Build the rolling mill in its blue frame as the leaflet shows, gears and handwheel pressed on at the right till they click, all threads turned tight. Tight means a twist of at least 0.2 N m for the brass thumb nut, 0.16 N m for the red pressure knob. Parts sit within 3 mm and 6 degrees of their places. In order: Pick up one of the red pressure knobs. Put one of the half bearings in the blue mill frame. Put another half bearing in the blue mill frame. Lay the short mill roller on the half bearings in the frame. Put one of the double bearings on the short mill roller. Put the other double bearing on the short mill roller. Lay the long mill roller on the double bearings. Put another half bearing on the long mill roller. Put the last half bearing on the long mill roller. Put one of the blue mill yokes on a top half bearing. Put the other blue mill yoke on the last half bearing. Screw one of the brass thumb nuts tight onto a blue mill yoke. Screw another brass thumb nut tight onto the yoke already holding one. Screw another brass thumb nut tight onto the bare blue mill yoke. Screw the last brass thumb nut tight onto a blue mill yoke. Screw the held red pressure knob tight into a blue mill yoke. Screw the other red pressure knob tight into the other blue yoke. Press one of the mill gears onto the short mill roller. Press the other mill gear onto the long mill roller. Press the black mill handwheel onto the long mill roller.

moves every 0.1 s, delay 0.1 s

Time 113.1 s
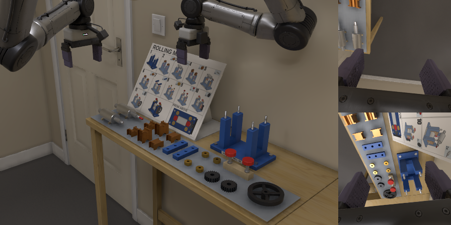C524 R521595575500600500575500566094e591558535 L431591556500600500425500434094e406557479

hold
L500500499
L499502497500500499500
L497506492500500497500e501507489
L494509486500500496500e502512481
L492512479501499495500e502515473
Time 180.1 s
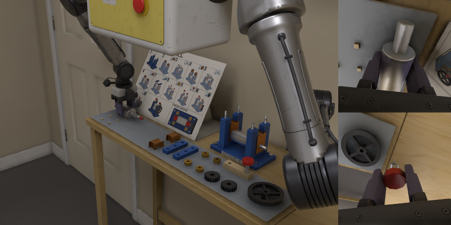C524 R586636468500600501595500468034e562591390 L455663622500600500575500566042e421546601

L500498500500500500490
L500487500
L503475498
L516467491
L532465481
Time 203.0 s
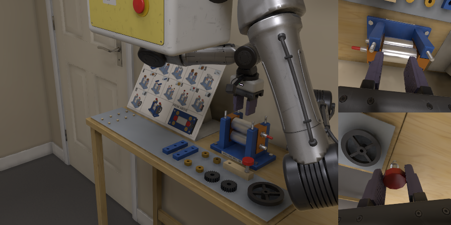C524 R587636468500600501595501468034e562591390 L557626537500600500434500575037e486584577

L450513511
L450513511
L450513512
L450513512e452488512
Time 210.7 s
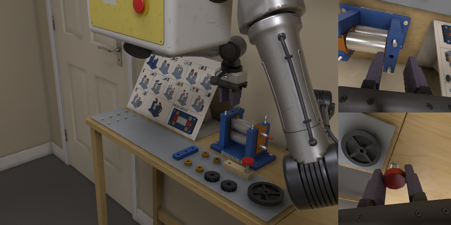C524 R587636468500600501595500468034e562591390 L547624552501600500434501575039e473579587

L455520482
L455521481
L456521482
L457523483
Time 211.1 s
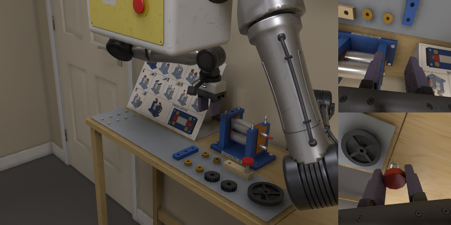C524 R587636468500600501595500468034e562591390 L528632544501600500434501575039e457582585

L461529485
L469535488e477503492
L481542492
L492545497
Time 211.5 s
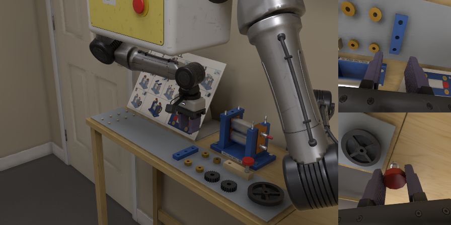C524 R586636468500600501595500468034e562591390 L516644540501600500434500575039e448583583

L498537499500501500500
L500525500
L500512501
L500504500
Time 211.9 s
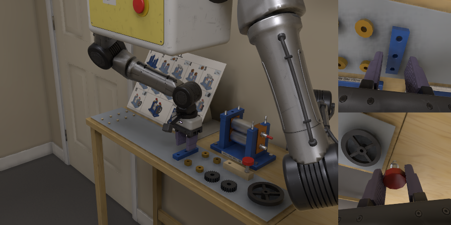C524 R587636468500600501595500468034e562591390 L515658539500600500435500576039e447586578

hold
hold
L500506500500499501500
L500513500
L500515500500499500500
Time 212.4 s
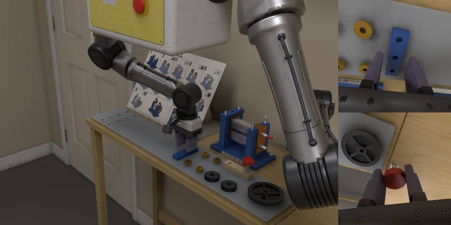C524 R586636468500600501595500468034e562591390 L515661539500600500434500575039e448588577

L500513500
L499508500
hold
hold
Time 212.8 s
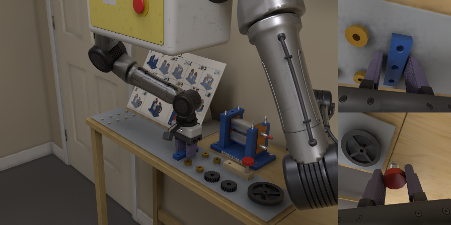C524 R587636468500600501595500468034e562591390 L515665539500600500434500575039e448589576

hold
L500500501500500500461
hold
hold
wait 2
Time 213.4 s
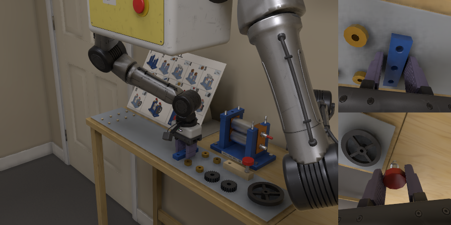C524 R587636468500600501595500468034e562591390 L514665539500600500434500575033e448588576

hold
hold
hold
L501493500
L501481500e500494508
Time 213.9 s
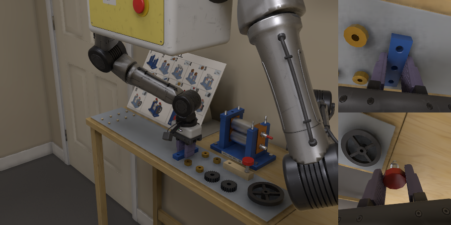C524 R587636468500600501595500468034e562591390 L514665539500600500434500575026e448588576

L501466500e498491513
L500453500e497489514
L501446500e498488514
L504444500e503489513
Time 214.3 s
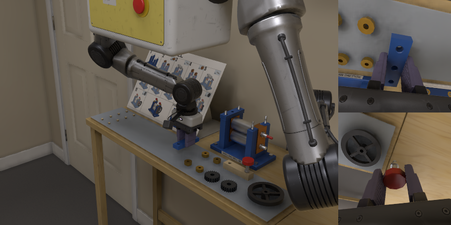C524 R587636468500600501595500468034e562592390 L515652539500600500434500575026e447585580

L515449499e515494510
L530458497
L544470495
L553481494
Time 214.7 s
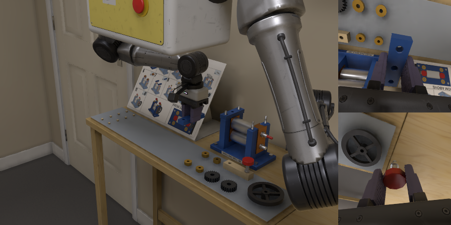C524 R586637468500600501595500468034e562591390 L521631539500600500434500575026e453583584

L556488495
L556490495
L556490495
L556490494
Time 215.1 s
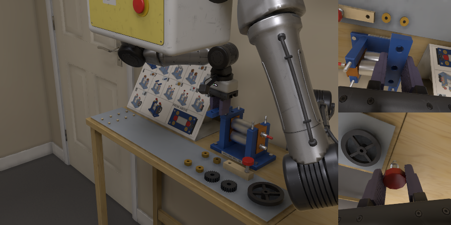C524 R586636468500600500595500468034e562591390 L543625537499600500434500575026e475585580

L555492494e550493486
L554494495e548490486
L542501497
L522512498
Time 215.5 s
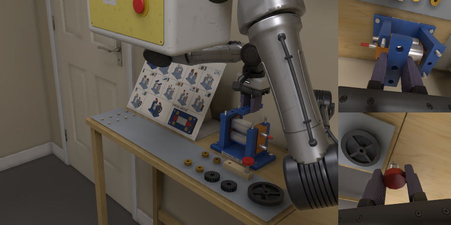C524 R587636468500600500595500468034e562591390 L567622534499600500434500575026e496583573

L505516499
L499510500
hold
hold
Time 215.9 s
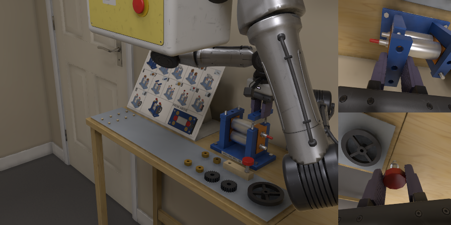C524 R586636468500600501595500468034e562591390 L573627534500600500434500575026e500583570

hold
L499504500
L500508500
L500510500
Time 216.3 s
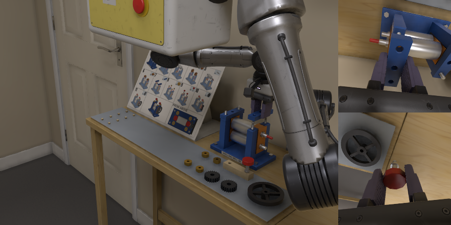C524 R587636468500600501595500468034e562591390 L573627534500600500434500575026e500583570

L500509500
L500509500
L500510500
L500511500
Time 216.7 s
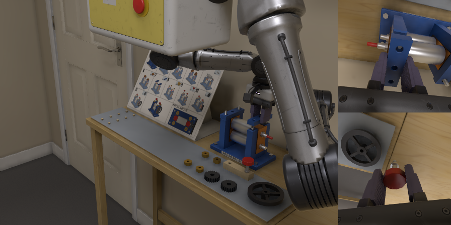C524 R586636468500600501595500468034e562591390 L573632534500600500434500575026e499584569

L500510500
hold
hold
hold
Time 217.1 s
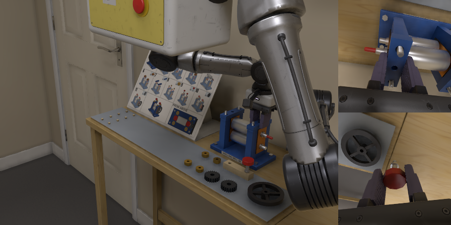C524 R586636468500600501595500468034e562591390 L572635534500600500434500575026e499585568

L500501500500500500510
hold
hold
hold
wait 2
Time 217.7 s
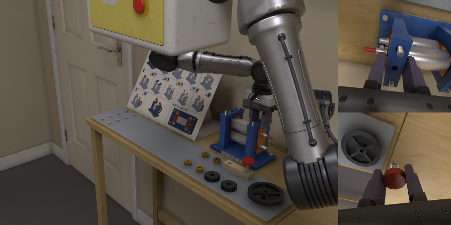C524 R587636468500600501595500468034e562591390 L573636534500600500434500575036e499585568

L500493501
L500481500
L494472499500499500497
L483470496500496500500
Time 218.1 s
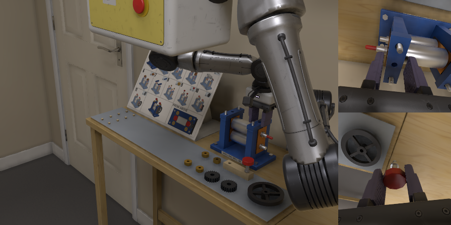C524 R586636468500600501595500468034e562591390 L572632534500600500434500575036e499585569

L469481492500493500500e480504509
L456501489500491501500
L450516488500489501500
L448522488500489501500
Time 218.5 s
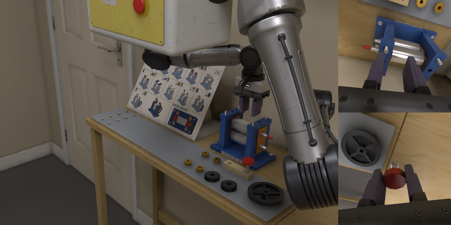C524 R587636468500600501595500468034e562591390 L558626530500600500426500567033e486588572

L455529489500490500500
L465539492500492500500
L478548494500495500500e476508492
L490552497
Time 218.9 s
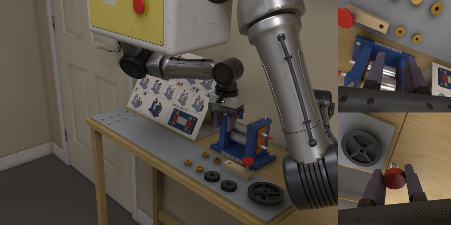C524 R586636468500600501595501468034e562591390 L542637527500600500418500557033e473593570

L498547500
L500535500
L500521500
L500509500
